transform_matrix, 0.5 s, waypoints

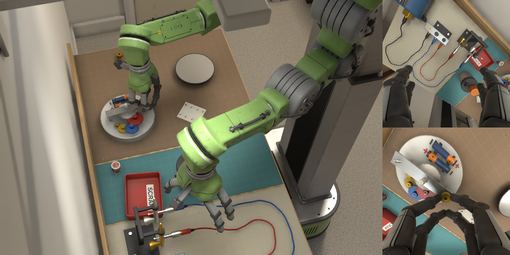R 487 -25 84, -6 6 -100, -69 -73 0, 14, tips 18 -15 146, 18 14 146, -18 4 147, -18 -6 147. L 455 415 271, 0 0 -100, 60 -80 0, 126, tips 18 74 147, 18 -74 147, -18 -74 147, -18 74 147. Base. Camera 616 910 1347, -15 -54 -83, -97 26 1
right matrix: 0.725 -0.685 -0.064 0.487 -0.683 -0.728 0.060 -0.025 -0.088 0.000 -0.996 0.084; gripper: 0.014; thumb: 0.018 -0.015 0.146; index: 0.018 0.014 0.146; middle: -0.018 0.004 0.147; ring: -0.018 -0.006 0.147
left matrix: 0.803 0.596 0.000 0.455 0.596 -0.803 -0.005 0.415 -0.003 0.004 -1.000 0.271; gripper: 0.126; thumb: 0.018 0.074 0.147; index: 0.018 -0.074 0.147; middle: -0.018 -0.074 0.147; ring: -0.018 0.074 0.147
base: 0.000 0.000 0.000

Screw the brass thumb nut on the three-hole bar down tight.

right matrix: -0.315 -0.949 0.023 0.503 -0.945 0.316 0.083 -0.021 -0.086 0.004 -0.996 0.084; gripper: 0.000; thumb: 0.018 -0.004 0.142; index: 0.018 -0.004 0.139; middle: -0.018 -0.014 0.137; ring: -0.018 0.013 0.137
